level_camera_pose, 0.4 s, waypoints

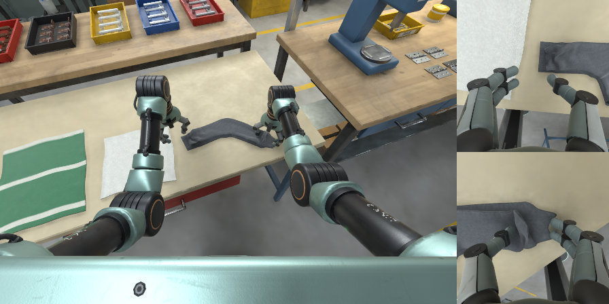R 161 692 496, -2 100 2, 90 3 -44, 56, tips 0 -37 145, 12 36 146, -12 36 146. L -196 605 452, 1 99 10, 88 -6 47, 46, tips 0 32 145, 12 -31 147, -12 -31 147. Base. Head 0 58. Camera 1509, 0 85 53, 100 0 0
R540673374498600502590503456056t500500500i500500500m500500500 L451651363501599510588494547046t500500500i500500500m500500500 B500500500 E500500

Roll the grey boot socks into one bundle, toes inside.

R539674375496600502589504455001t500531492i500474495m500474495 L451651363502599511588493547046
